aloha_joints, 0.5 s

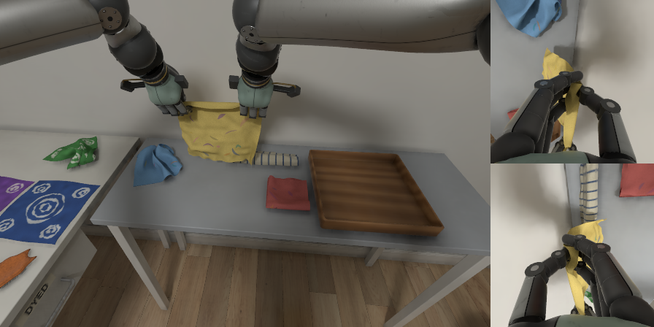R joints 125 1 -115 74 -63 6 -13, 710 36 248, 59 5 -81, -81 4 -59, 0, tips 0 -8 145, 23 -6 144, 0 7 149, -23 -5 144. L joints 120 41 -105 92 -68 -3 -37, 708 230 246, 59 -6 -80, 81 3 59, 0, tips 0 10 145, 23 7 144, 0 -5 148, -23 6 144. Torso joints 616. Base. Camera 140 9 551, 75 7 -66, 9 -100 0
[2.101, 0.716, -1.835, 1.613, -1.195, -0.060, -0.653, 0.00, 0.000, 0.010, 0.145, 0.023, 0.007, 0.144, 0.000, -0.005, 0.148, -0.023, 0.006, 0.144, 2.187, 0.020, -2.004, 1.300, -1.097, 0.107, -0.219, 0.00, 0.000, -0.008, 0.145, 0.023, -0.006, 0.144, 0.000, 0.007, 0.149, -0.023, -0.005, 0.144, 0.616, 0.000, 0.000, 0.000]

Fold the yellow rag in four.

[2.094, 0.713, -1.838, 1.614, -1.199, -0.061, -0.652, 0.00, 0.000, -0.003, 0.139, 0.023, 0.007, 0.143, 0.000, 0.007, 0.143, -0.023, 0.006, 0.143, 2.177, 0.018, -2.006, 1.298, -1.097, 0.107, -0.219, 0.00, 0.000, 0.003, 0.139, 0.023, -0.006, 0.144, 0.000, -0.007, 0.143, -0.023, -0.006, 0.144, 0.616, 0.000, 0.000, 0.000]
